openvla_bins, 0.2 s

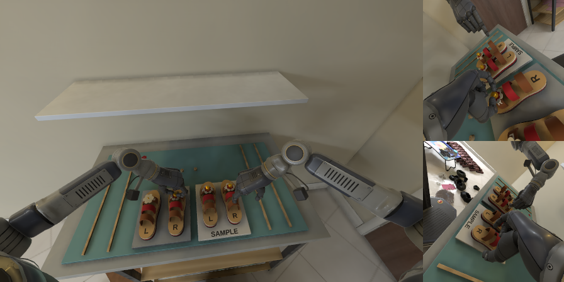R 119 200 564, 0 73 68, -99 8 -8, 43, tips 15 7 125, 15 87 125, 7 43 74, -10 40 66, -22 39 59. L -138 205 631, 0 73 68, -99 9 -9, 0, tips 13 -36 106, 25 -59 108, 6 -43 73, -9 -40 65, -21 -39 59. Base. Camera 669, 0 -73 -68

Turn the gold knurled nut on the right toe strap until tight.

128 128 128 128 128 128 113 128 128 128 128 128 128 128 128 128 128 128 128 128 128 128 128 128 128 128 128 128 0 125 131 130 130 126 130 128 128 128 128 128 128 128 128 128 128 128 128
